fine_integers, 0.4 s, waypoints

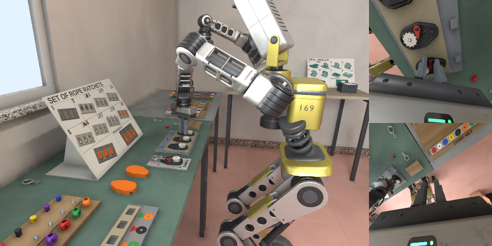R 391 -329 314, 0 0 -100, -27 -96 0, 19. L 410 -29 32, 0 0 -100, 90 -44 0, 18. Base. Camera 89 1001 425, 28 -91 -31, -96 -29 0
39068,-32901,31368,-31110,4214,78,1862,41016,-2943,3244,-26641,-16616,-12,1794,0,0,0

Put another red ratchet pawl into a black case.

40661,-30722,28676,-30382,7852,64,1862,40983,-2235,6527,-26621,-16609,4,1795,-2,1,-3
